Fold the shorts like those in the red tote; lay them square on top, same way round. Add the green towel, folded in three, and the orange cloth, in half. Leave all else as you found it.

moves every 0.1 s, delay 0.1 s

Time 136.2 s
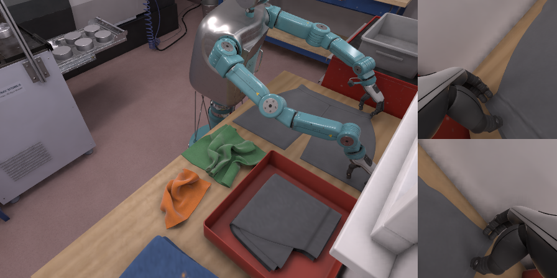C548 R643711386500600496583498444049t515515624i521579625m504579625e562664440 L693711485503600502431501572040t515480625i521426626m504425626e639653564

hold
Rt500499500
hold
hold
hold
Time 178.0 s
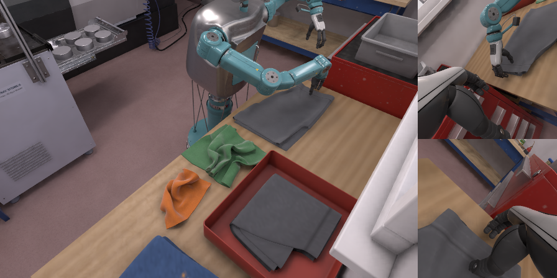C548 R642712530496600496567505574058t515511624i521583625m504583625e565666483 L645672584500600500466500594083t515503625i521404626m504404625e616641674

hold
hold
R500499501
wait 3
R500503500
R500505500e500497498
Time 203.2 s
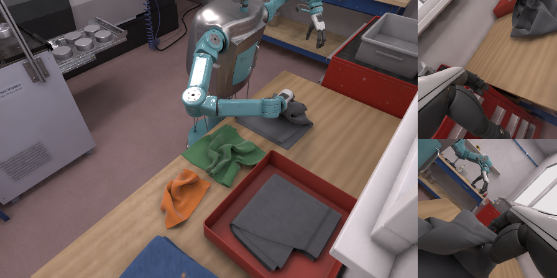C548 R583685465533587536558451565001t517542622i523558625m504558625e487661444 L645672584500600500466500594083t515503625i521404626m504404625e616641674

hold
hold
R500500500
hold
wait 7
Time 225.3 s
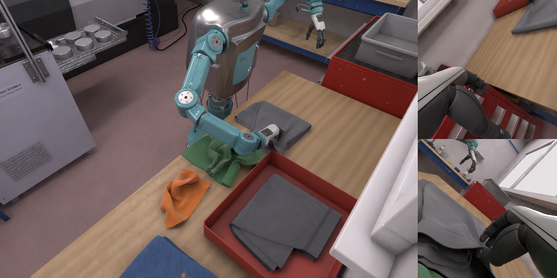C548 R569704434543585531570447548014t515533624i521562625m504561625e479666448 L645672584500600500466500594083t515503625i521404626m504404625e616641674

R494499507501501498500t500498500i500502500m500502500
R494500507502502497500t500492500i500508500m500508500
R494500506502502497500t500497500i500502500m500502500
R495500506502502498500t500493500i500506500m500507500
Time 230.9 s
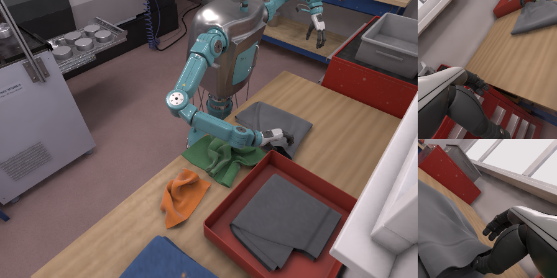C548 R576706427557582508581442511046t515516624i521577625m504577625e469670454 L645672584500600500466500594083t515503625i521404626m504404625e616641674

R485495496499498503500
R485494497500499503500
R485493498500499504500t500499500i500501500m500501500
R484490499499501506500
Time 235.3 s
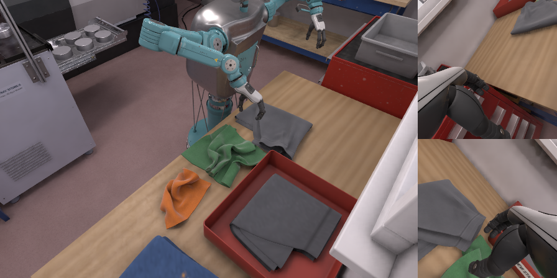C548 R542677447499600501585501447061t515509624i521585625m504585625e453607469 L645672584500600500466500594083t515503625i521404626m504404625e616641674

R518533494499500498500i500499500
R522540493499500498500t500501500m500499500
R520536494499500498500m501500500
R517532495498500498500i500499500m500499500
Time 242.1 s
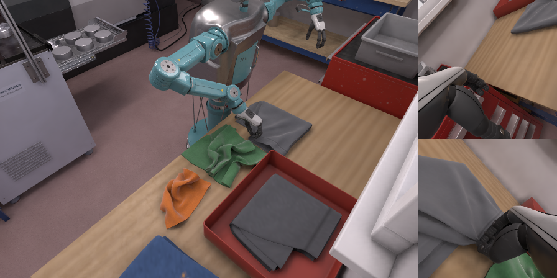C548 R549712450508600495584490447000t516542623i519557625m503556624e459635453 L645672584500600500466500594083t515503625i521404626m504404625e616641674

hold
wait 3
Rt502521490i500484493m501494498
Rt502516493i501487495m501496499
Rt501514495i501489496m501497499
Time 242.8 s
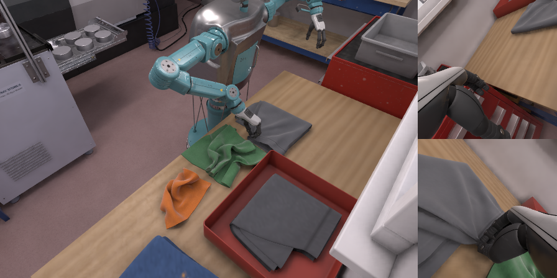C548 R549713451508600495584490447000t516542623i519557625m504556624e459635453 L645672584500600500466500594083t515503625i521404626m504404625e616641674

Rt501509496i501492497m500498499
Rt499500500i500498500m500501501
Rt499493501i500502500m500503501
Rt499492501i500503500
Rt499493501i500503500m500504501
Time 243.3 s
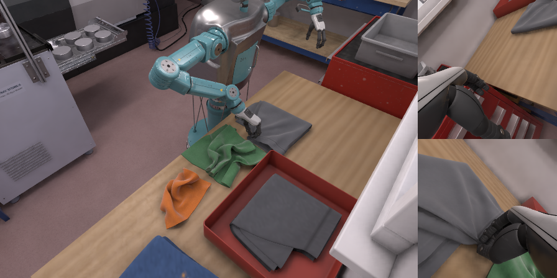C548 R549713451508600495584490447005t516538624i521558625m504558625e459635453 L645672584500600500466500594083t515503625i521404626m504404625e616641674

Rt499495501i500504501m500505501
R500500500i500504501m500506501
Rt500498500i500504500m500506501
hold
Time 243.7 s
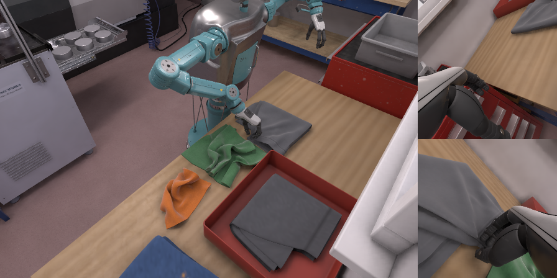C548 R549713451508600495584490447016t515532625i521563626m504563625e459635453 L645672585500600500466500594083t515503625i521404626m504404625e616641674

R500500500t500498500i500503500m500504501
R500499500t500497500i500504500m500505500
R500498500t500497500i501505500m500505500
R501497499t500495500i500504500m500506500
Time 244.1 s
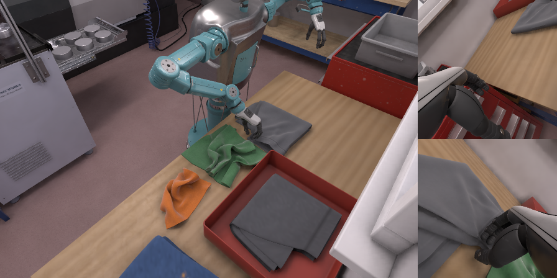C548 R549713451508600495584490447022t515529624i521566625m504567626e459635453 L645672584500600500466500594083t515503625i521404626m504404625e616641674

R501496499t500497500i500501500m500503500
R501495499t500495500i500502500m500502500
R501493499m500500499
R503490499t500495500i500504500m500502500
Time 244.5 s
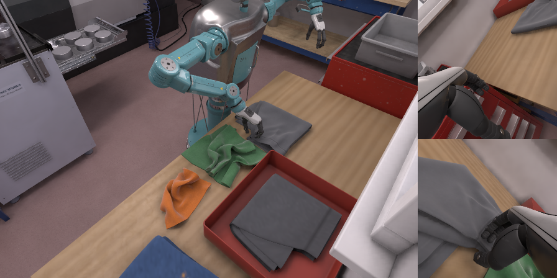C548 R549711451508600495584490447030t515525624i521569625m504571626e460633453 L645672584500600500466500594083t515503625i521404626m504404625e616641674

R505486497t500497500i500502500m500501500
R509482496t500495500i500505500m500504500
R512479495t500498500i500502500m500502500 Lt500499500i500501500
R513479495t501495500i500505500m500505500 L499500498499502500500t500497500i500502500m500501500
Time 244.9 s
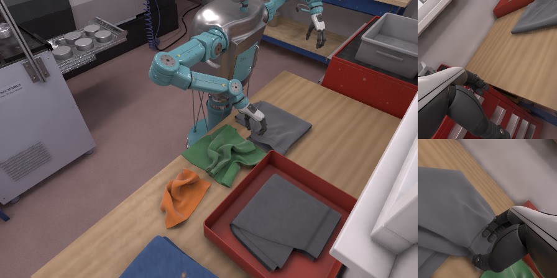C548 R552704450508600495584490447038t515520624i521574625m504574625e460631453 L645672585500600500466500594083t515503625i521404626m504404625e616641674

R513482496 L498499496498504500500t500499500i500501500
R508489498 Lt500497500i500503500m500502500
R503496499 Lt500501500i500499500m501500500
Rt500499500 L500500500m500499500
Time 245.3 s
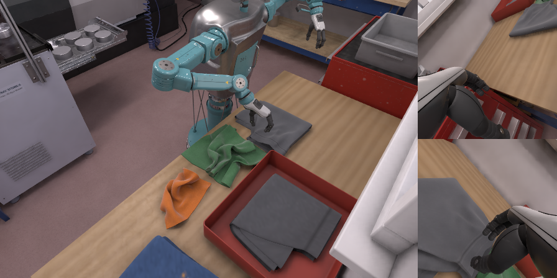C548 R556698448508600495584491447046t515516624i521577625m504578625e460636452 L644672583500600499469501595079t515500625i521407626m504406625e617641674

Lm500499500
hold
R504498499499502500500t500499500i500502500m500501500 L499500497500502500500t500499500i500501500m500501500
R508494498499505499500e503563502 L496499492499504499500t500493501i500505501m500503500
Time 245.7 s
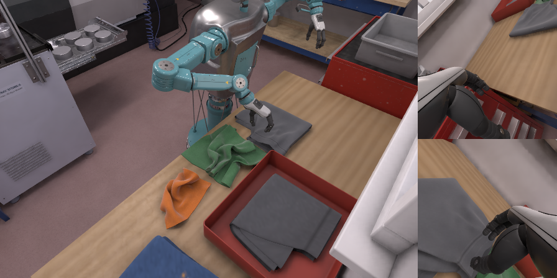C548 R556698448508600495584490447047t515516624i521577625m504578625e460636452 L644672583500600499469501595082t515502625i521405626m504405625e617641674

R512491498500507499500t500497500i500502500m500503500e515573502 L494498487499505499500t500501500i500501500m500501500
R517489500500508500500t500498500m500502500e530562498 L492497484498505500500t500494501i500504501m500502500
R522489503499509500500t500497500i500502500m500503500 L492498481498505500500t500501499i500500499
R524488504499509500500i500502500 L491497478498505500500t500497500i500501500m500502500
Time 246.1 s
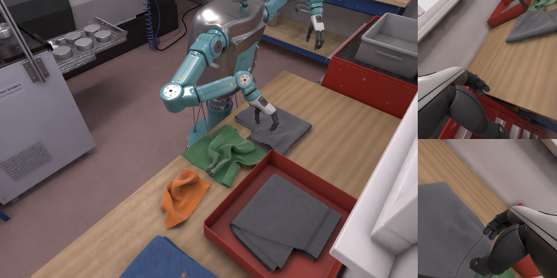C548 R562694448509599494578490439051t515514624i521580625m504580625e466663452 L641671578500600496476503597075t515498625i521408626m504407625e620640672

R524489504499509500500t500497500i500503500m500503500 L490497477498506499500t500505499i500497499m500501500
R524490505499509500500m500502500 L490497477497506499500t500501500i500500499
R524492507499509499500t500497500i500503500m500502500 L491498477497506500500t500493500i500505500m500503500
R524493510499508499500 L493498478498505500500t500498500i500502500m500501500
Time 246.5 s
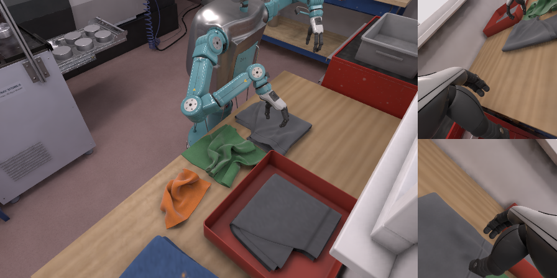C548 R572690449508599492569489429057t515511624i521582625m504583625e486676450 L637670568501600493484507599076t515499625i521408625m504408625e627639666

R522494511499508499500t500497500i500503500m500502500 L494499479498505500500t500497500i500504501m500502500
R519496512499509500500t500498500m500502500 L495500480498506500500t500502499i500499500m500500499
R517497513500509500500e535503504 L497501481498506500500t500502500i500500499m500501500
R516498516499509499500e530490498 L498502481498506500500t500501500i500498500m500499500
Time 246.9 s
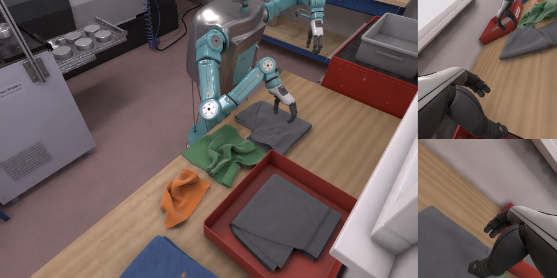C548 R581688454507599490560487421062t515508624i521585625m504585625e504680451 L634670559500600491492509599070t515496625i521411626m504410625e634639659

R514499517499509499500m500501500e524468487 L499503481498506500500t500499500i500499500m500501500
R513500517499509499500e522451481 L500504480498506500500i500500501
R511501516499509499500e524444484 L501504479498506500500i500502500
R511501518499509500500e528445491 L501505479498506500500t500497500i500503500m500502500
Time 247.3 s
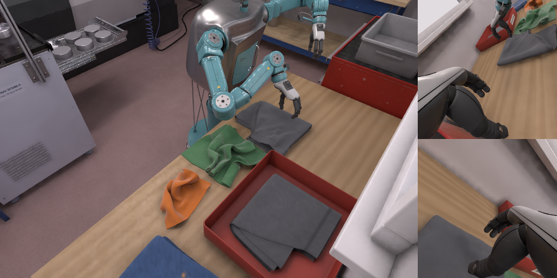C548 R587687461507599487549485414062t515508624i521586625m504586625e515669446 L634671551499599489501511599070t515496625i521410626m504411625e639639652

R511500519500510500500e532449499 L502506479498506500500t500501500i500499500m500501501
R510499520500510500500e534453505 L503506478498506500500t500498500i500501500m500501500
R509500520499510500500e534458510 L504507478499506500500t500494500i500504500m500502500
R509500521499510499500e535463516 L505507477499505500500t500499500i500501500m500501500
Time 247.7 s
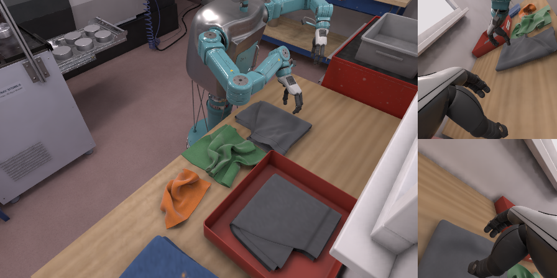C548 R591687468506599484536483408063t515508624i521586625m504586625e528648445 L635674542497599487510514599067t515494625i521412626m504412625e644640644

R509500523499509499500t500499500i500501500e535467521 L505508477498505499500
R508500525499509500500e534471523 L505509477498506499500i500499500
R507499526499509500500e532476525 L507509477498506500500t500501500
R505500527499510499500e530479527 L508509477498506500500
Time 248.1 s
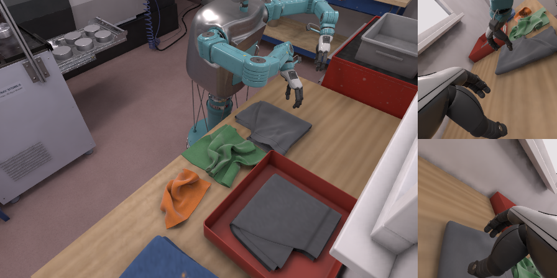C548 R595687478504598482523481405063t515508624i521586625m504586625e543633453 L637677532497599485518515597065t515493625i521413626m504413625e648642634

R504500525499509499500e525482525 L507509479498505500500
R502500515e514488516 L503505488
Re504496505 L501502496
hold
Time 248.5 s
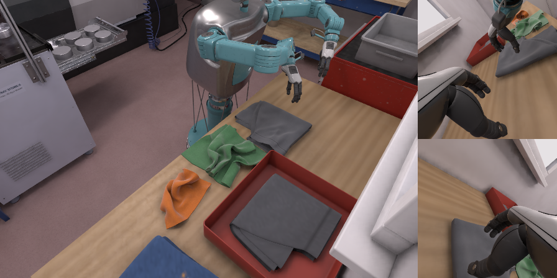C548 R597687486503598480513480403064t515507624i521586625m504586625e553626462 L639680525495598483523517596065t515493625i521413626m504413625e651644627

R500500500
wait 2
L500499500
L500499501
hold
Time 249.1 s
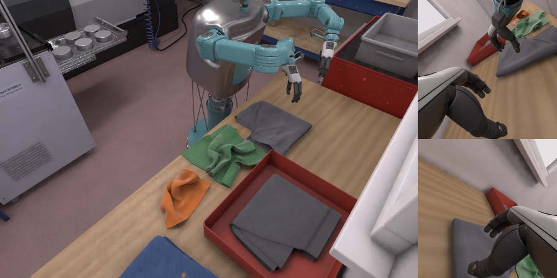C548 R596687486503598480513480403064t515507624i521586625m504586625e553626462 L639680525495598483523517596065t515493625i521413626m504413625e651644627

hold
hold
B499501498
B497505489
B493512474
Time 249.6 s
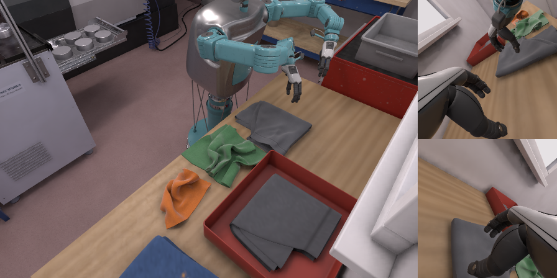C548 R596687486503598480513480403064t515507624i521586625m504586625e553626462 L639680525495598483524517596065t515493625i521413626m504413625e651644627

B489519458
B485525445
B483529436
B483531432
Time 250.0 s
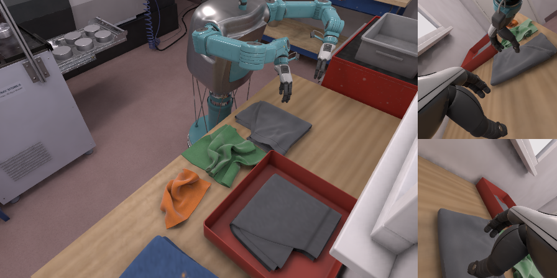C548 R584687486500598480500480402064t515507624i521586625m504586625e541626468 L632680519493598484537517591065t515493625i521413626m504413625e657644620

B483531433
B484528438
B487524447
B490518459
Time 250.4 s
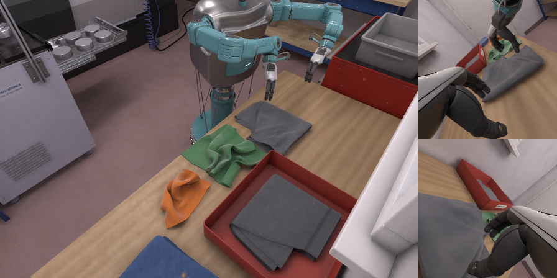C548 R568687490497598480480480404064t515507624i521586625m504586625e521626481 L621680513490598486554517583065t515493625i521413626m504413625e665644607

B494511474
hold
hold
hold
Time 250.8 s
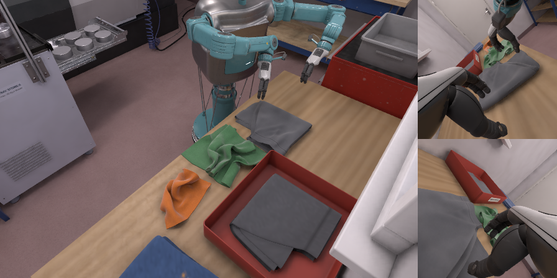C548 R563687492495598480474480406064t515507624i521586625m504586625e514626487 L618680511489598487559517579065t515493625i521413626m504413625e668644600

hold
hold
R506503504501503500500e510498505 L497508479500502500500i500499500
R511506508501506499500t500501500i500499500e518492510 L494516458501503499500t500496500i500502500m500502500
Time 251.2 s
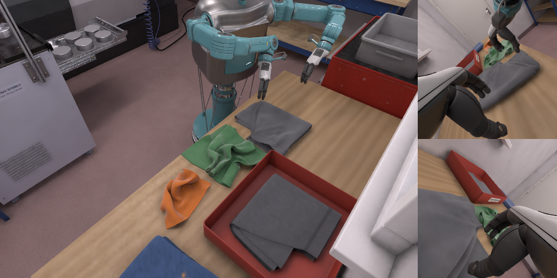C548 R563687492495598481474480406064t515507624i521586625m504586625e514626487 L618680511489598486559517579065t515493625i521413626m504413625e668644600

R514509508501507499500e521491512 L493520449501504499500t500499500i500501500
R513509508502507499500t500501500e520494512 L493519451500504499500t500495500i500503500
R512509509502507500500t500504500i500497500m500498500e519495512 L493518456500504499500t500488499i500508499m500505499
R511509508502506500500t500502500i500498500e519493514 L494518459500504499500t500499500i500500499m500501500
